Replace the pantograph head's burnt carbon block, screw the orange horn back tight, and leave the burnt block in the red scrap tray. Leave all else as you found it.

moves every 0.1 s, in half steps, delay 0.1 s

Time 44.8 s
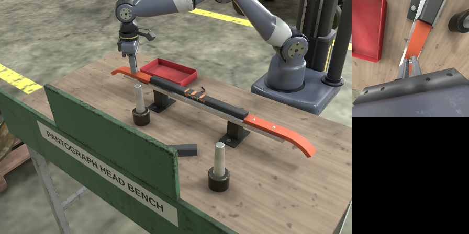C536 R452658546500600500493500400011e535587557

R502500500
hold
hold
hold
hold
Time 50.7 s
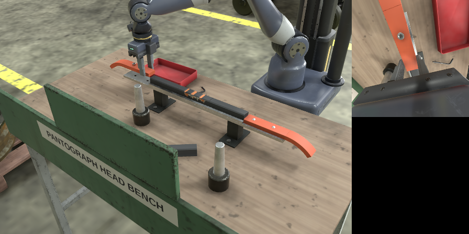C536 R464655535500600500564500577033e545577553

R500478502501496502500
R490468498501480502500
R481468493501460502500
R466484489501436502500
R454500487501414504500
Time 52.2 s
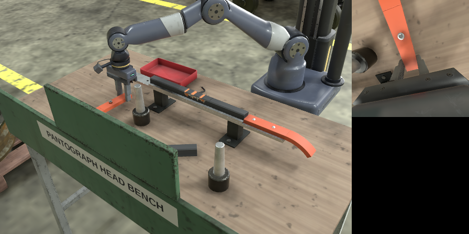C536 R441679528496600496424499565033e525601548

R504512501
R503510503501500496515
R504508501
hold
hold
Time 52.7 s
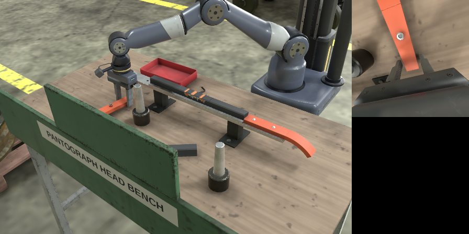C536 R441682527495600494424500564048e525602549

hold
hold
R501492502
R501484502
R504470501
R506458500500504500500
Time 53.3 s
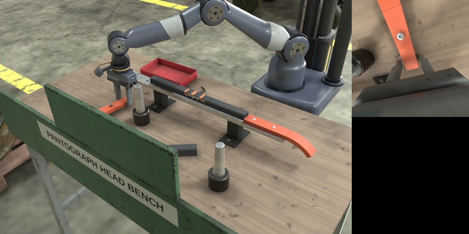C536 R441680528496600495424500565048e525603548

R515442499500518500500
R527434500502534500496
R546430499502556499500
R563432497501574496500
R573440497501588496500
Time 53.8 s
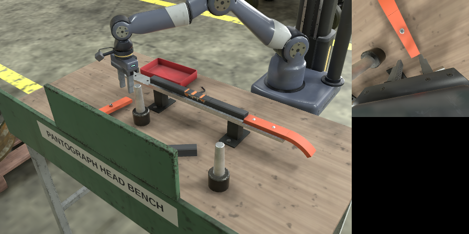C536 R447665527495600497443500582044e531593549

R575450496503594497500
R577460496501596496500
R577470496499596496500
R569482496499586496500
R557490496499572496500
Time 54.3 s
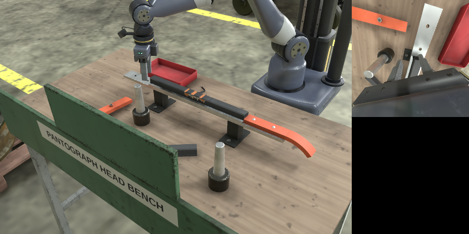C536 R467653526498600500527500596044e548576549

R540494497499550498500
R523496499500528498500
R510498500500514498500
R504500501500506500500
R502500500
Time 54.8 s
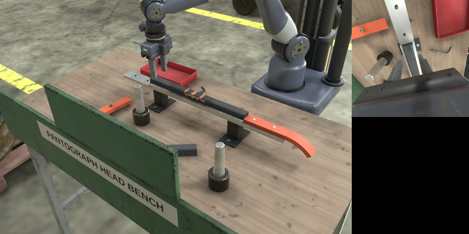C536 R476651525500600501563499577044e554571550

hold
hold
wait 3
R507502498
R512508493
R520518484
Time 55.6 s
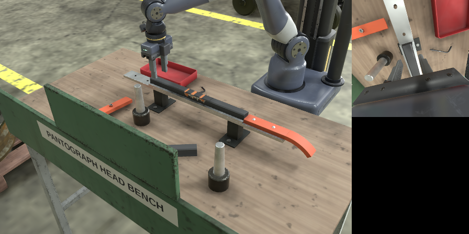C536 R477652525500600500564500577044e555571550

R526524480500500500496
R521526482
R513526491
R507520496
R504512499
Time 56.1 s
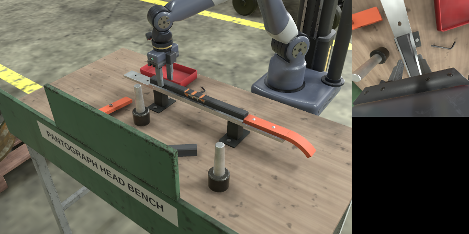C536 R482658521500600501564500577040e556570548

hold
hold
R500498500498500500460
hold
hold
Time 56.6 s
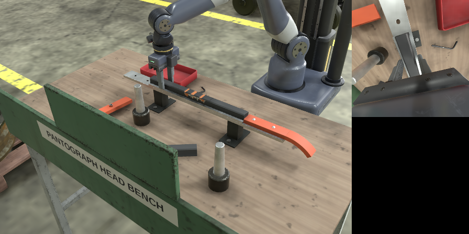C536 R482660520500600500564500577039e556571548

hold
hold
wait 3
R496500507
R485498517
R463498534
